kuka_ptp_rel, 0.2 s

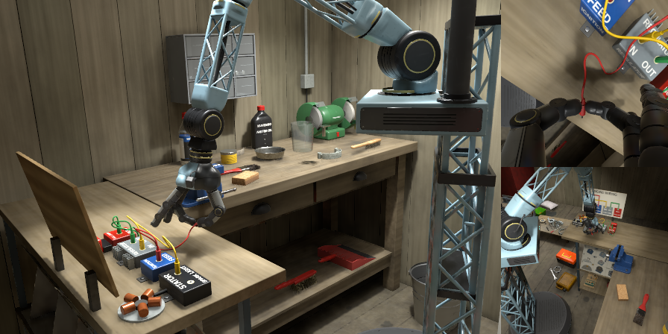R joints -28 52 9 111 -29 11 53, 579 378 58, 11 11 -99, 98 14 12, 4, tips 0 -17 158, 30 104 173, 0 11 160, -30 93 177. Torso joints 716. Base. Camera 32 1384 510, 34 -91 -25, -94 -34 -4

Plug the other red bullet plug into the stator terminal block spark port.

PTP_REL {A1 -3.52, A2 -1.79, A3 -2.03, A4 5.88, A5 7.49, A6 -12.11, A7 8.25}
GRIP(0.0)
SET_thumb({thumb_x 0.0, thumb_y 1.0, thumb_z -1.0})
SET_index({index_x 0.0, index_y -0.5, index_z -0.1})
SET_middle({middle_x 0.0, middle_y -1.0, middle_z -1.5})
